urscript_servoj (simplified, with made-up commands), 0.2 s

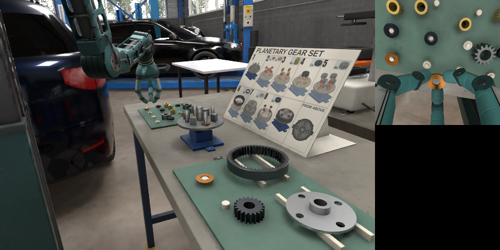R joints -44 8 99 12 -69 162, 359 303 69, 0 0 -100, -48 -88 0, 20, tips 0 -20 152, 15 9 152, -16 9 152. Torso joints 843. Base. Camera -18 -715 318, 45 83 -32, 87 -49 -5
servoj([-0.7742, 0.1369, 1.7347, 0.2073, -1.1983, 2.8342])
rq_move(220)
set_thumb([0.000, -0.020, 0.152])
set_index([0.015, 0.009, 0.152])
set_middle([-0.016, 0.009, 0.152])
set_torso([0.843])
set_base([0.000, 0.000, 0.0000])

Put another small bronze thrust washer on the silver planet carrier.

servoj([-0.6850, 0.0724, 1.9365, 0.2436, -1.3477, 2.7982])
rq_move(245)
set_thumb([0.000, -0.008, 0.148])
set_index([0.003, 0.002, 0.145])
set_middle([-0.003, 0.002, 0.146])
set_base([0.000, 0.000, 0.0002])
